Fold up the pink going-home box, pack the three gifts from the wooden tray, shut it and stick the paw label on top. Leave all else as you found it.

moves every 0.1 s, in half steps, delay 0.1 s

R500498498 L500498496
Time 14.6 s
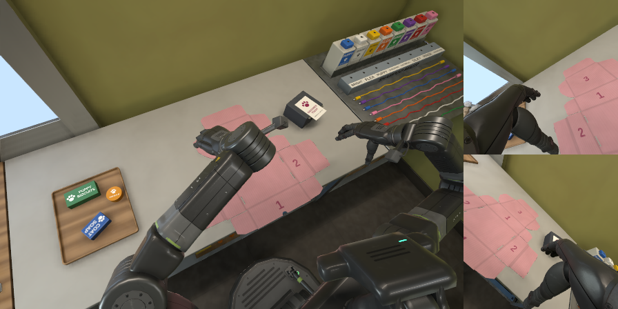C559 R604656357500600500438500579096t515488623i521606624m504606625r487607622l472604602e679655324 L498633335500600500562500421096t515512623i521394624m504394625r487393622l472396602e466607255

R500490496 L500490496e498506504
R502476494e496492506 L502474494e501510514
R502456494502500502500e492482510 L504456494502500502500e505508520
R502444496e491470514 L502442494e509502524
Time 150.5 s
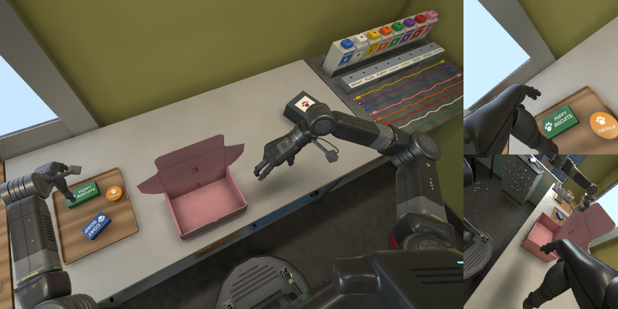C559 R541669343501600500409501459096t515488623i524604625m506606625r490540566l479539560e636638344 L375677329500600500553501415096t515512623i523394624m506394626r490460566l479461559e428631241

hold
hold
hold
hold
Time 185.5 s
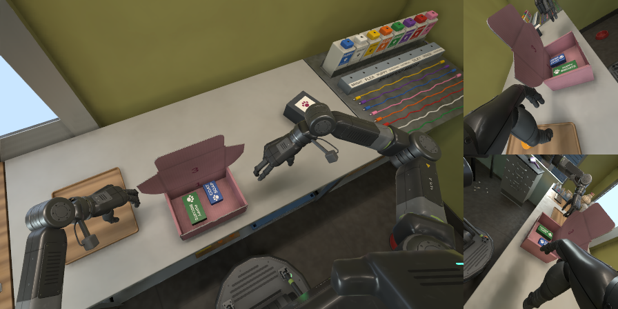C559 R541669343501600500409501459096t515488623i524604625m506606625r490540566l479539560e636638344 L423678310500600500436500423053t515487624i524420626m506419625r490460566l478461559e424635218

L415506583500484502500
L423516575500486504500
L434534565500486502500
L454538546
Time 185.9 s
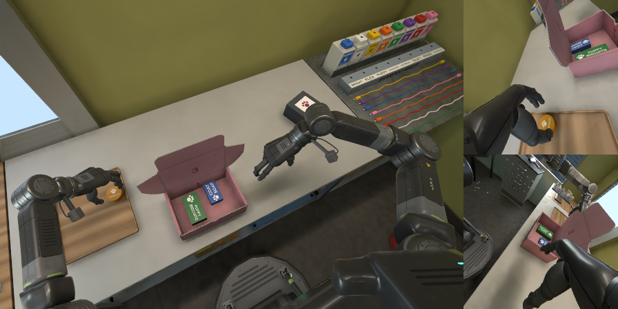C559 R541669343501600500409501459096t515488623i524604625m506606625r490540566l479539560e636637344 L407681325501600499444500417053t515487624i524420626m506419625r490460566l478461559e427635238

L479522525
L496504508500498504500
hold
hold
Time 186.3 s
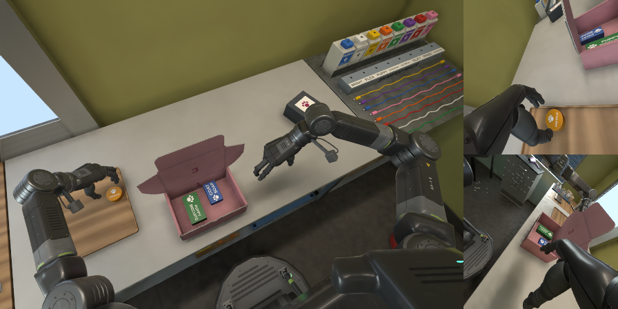C559 R541669343501600500409501459096t515488623i524604625m506606625r490540566l479539560e636637344 L402685330500600500447500415053t515487624i524420626m506419625r490460566l478461559e431636249

L502506500500486500500t500503500i499497500m500497500
L502514500500472500500t500508500i499491500m500491500
L500520498500462500500t500509500i500490500m500490500
L502520498502462500500
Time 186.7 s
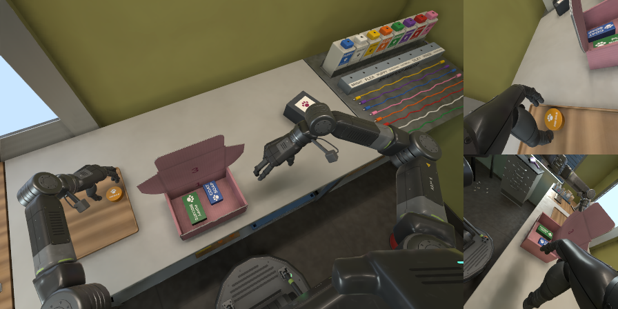C559 R541669343501600500409501459096t515488623i524604625m506606625r490540566l479539560e636637344 L402687330500600499458499409064t515492625i523414626m506414625r490460566l478461559e430637245

L502520500502462500500e488506460
L502520500502462500500e489500464
L502518500500462500500
L502518500500462500500
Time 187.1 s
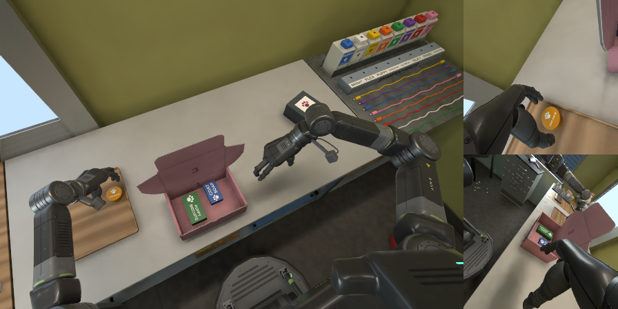C559 R541669343501600500409501459096t515488623i524604625m506606625r490540566l479539560e636638344 L402692330500600500482500402073t515497624i524409626m506409625r490460566l478461559e428639237

L502518500500462500500
L500520500500460502500
L502520500500462500500
L502520500502468500500
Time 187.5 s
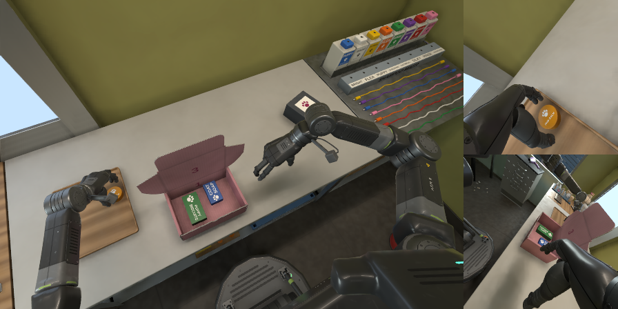C559 R541669343501600500409501459096t515488623i524604625m506606625r490540566l479539560e636638344 L402696330500600500509500400073t515497624i524409626m506409625r490460566l478461559e427639233

L500522498500480500500
L502526498500490500500
L502518500
hold
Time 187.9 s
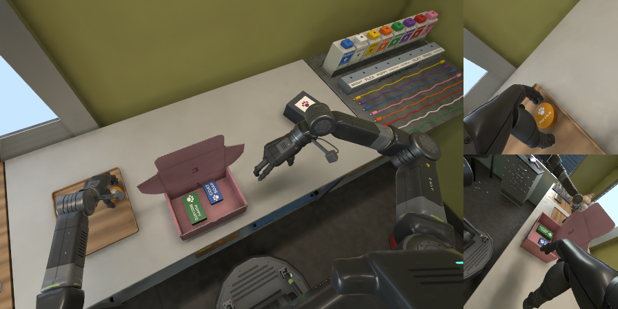C559 R541669343501600500409501459096t515488623i524604625m506606625r490540566l479539560e636638344 L402701330500600500521500402073t515497624i524409626m506409625r490460566l478461559e427640232

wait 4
L502496498
hold
hold
L502496500
hold
hold
Lt500498500i500502500m500503500
Lt500495500i500504500m500505500
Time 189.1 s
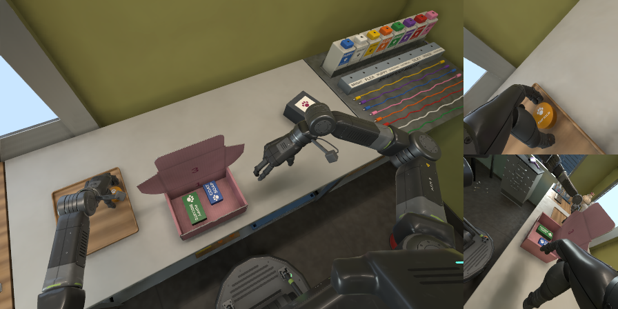C559 R541669343501600500409501459096t515488623i524604625m506606625r490540566l479539560e636638344 L402701330500600500521500402073t515497624i524409626m506409625r490460566l478461559e427640232

Li500504500m500505500
Lt500496500i500504500m500505500
Lt500496500i500504500m500505500
Lt500496500i500504500m500505500
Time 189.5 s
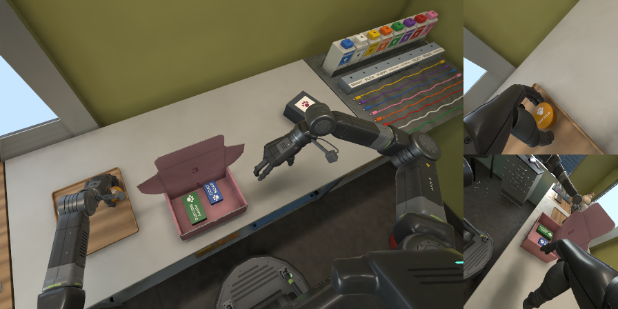C559 R541669343501600500409501459096t515488623i524604625m506606625r490540566l479539560e636638344 L402701330500600500521500402062t515492624i524414626m506415625r490460566l478461559e427640232

Lt500496500i500505500m500505500
Lt500496500i500505500m500505500
Lt500496500i500505500m500505500
Lt500496500i500505500m500505500
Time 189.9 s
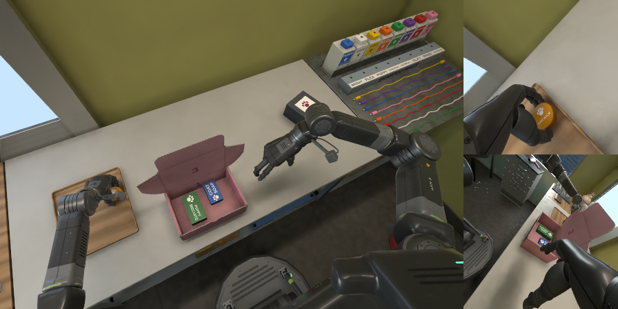C559 R541669343501600500409501459096t515488623i524604625m506606625r490540566l479539560e636638344 L402701330500600500521500402051t515487624i524420626m506421625r490460566l478461559e427640232

Lt500501500i500505500m500499500
Lt500497500i500501500m500501500
Lt500491499i499502499m500503499r500500498l501500499
Lt501485498i499504499m500506498r500500497l501500497
L502492498i499506499
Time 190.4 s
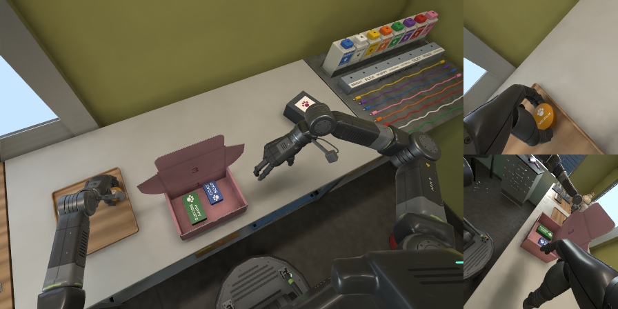C559 R541669343501600500409501459096t515488623i524604625m506606625r490540566l479539560e636638344 L402701330500600500521500402049t515487625i524422626m506423625r490460566l478461559e427640232

L502466498t501486498i499508499m500507498r500500497l501500497
L506438496500502502500m500508499r500500497
L519424481500508502500l501499498
L539432463500516500500m500507499r500500497l500500498e490470452
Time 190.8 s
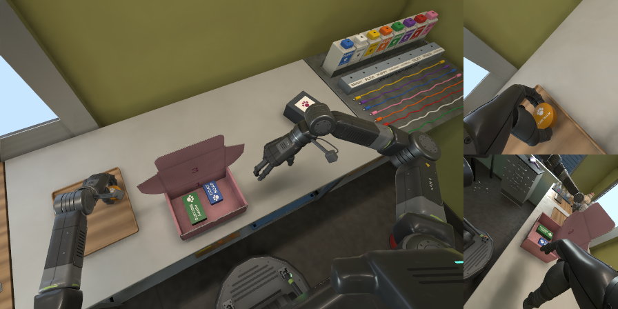C559 R541669343501600500409501459096t515488623i524604625m506606625r490540566l479539560e636638344 L402696330500600500521500402047t515485624i524422625m506423625r490460562l479461555e426638231

L556448442500524500500e490474434
L569460429500532500500r500499497l500500498e493480422
L579472421500536498500e497488418
L579472421500536498500e501486422
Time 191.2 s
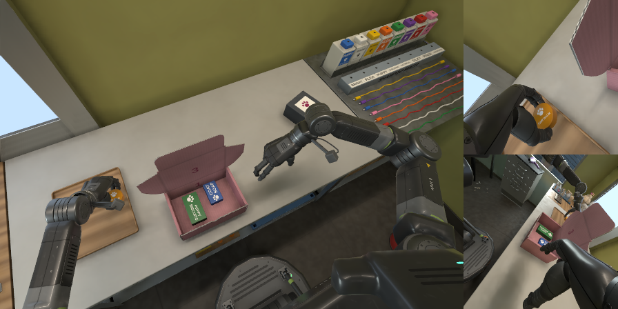C559 R541669343501600500409501459096t515488623i524604625m506606625r490540566l479539560e636638344 L412685320499600500506500400047t515485624i524422625m506423625r490460559l479460553e424633219

L581474419498536498500i500507499r499499498l500499499e503482428
L581472421498536500500
L585474427500536498500
L590474437500538498500r500498499l500499499
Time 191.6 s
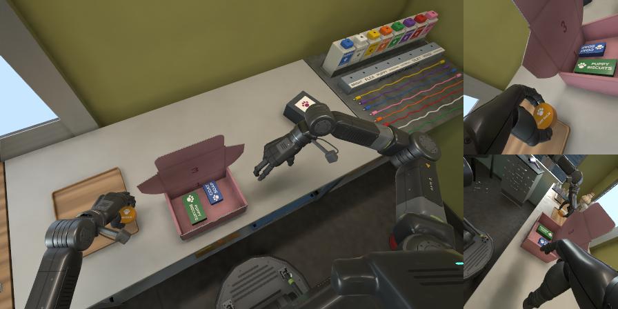C559 R541669343501600500409501459096t515488623i524604625m506606625r490540566l479539560e636638344 L427681305499600500482500402047t515485624i524422625m506423625r490458556l478459552e425630204

L596480456498540498500
L601484480498540498500
L606492506498540498500
L607494526500538500500
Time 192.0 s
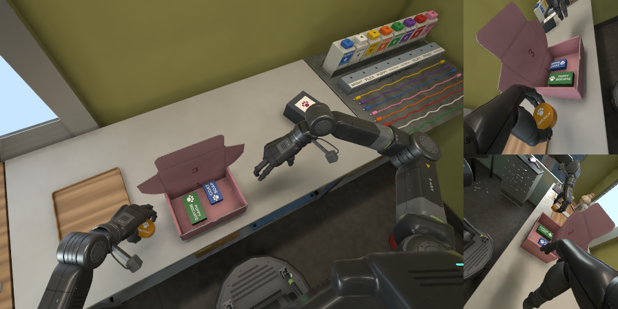C559 R541669343501600500409501459096t515488623i524604625m506606625r490540566l479539560e636638344 L445677296499600500458500409047t515485624i524422625m506423625r490457556l478458551e426629198

L606498542500538500500
L604500548500536498500
L604502552500536498500e498508602
L602500550500534500500e506508608
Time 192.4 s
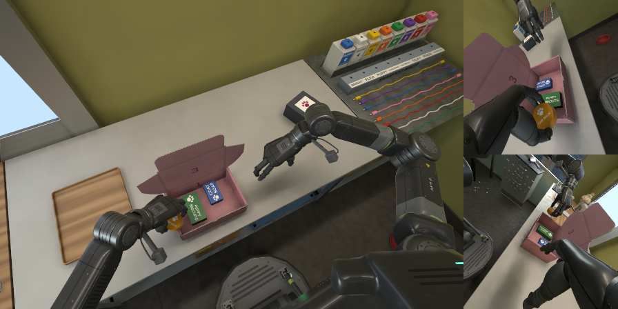C559 R541669343501600500409501459096t515488623i524604625m506606625r490540566l479539560e636638344 L465677303500600500436500423047t515485624i524422625m506423625r490457556l478458551e424632213

L602498552500534500500e512508610
L602500550500534500500e520514611
L604500550502536500500e528512611
L596500546502534500500e534510605
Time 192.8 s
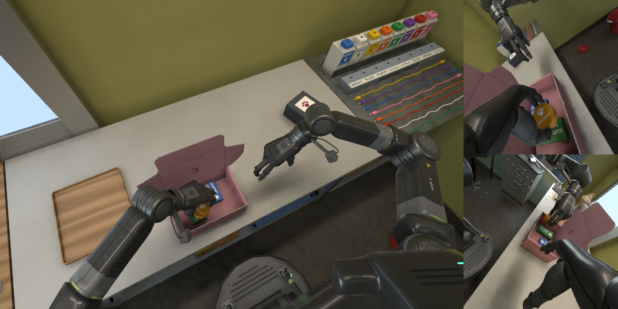C559 R541669343501600500409501459096t515488623i524604625m506606625r490540566l479539560e636638344 L485677313500600499420499440047t515485624i524422625m506423625r490457556l478458551e426634235

L563498530502522500500
L526498511
hold
hold
